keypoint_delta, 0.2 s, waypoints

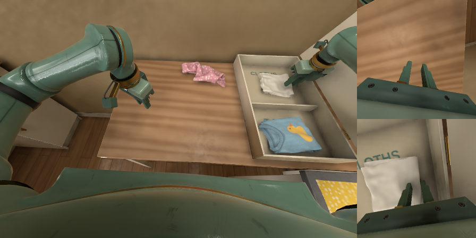R 532 428 401, 7 99 15, 100 -6 -6, 24. L -127 361 245, 6 100 5, -83 2 55, 26. Base. Head 3 64. Camera 460, 0 90 44, 100 0 0

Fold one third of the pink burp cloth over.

R500503501519501498518494497
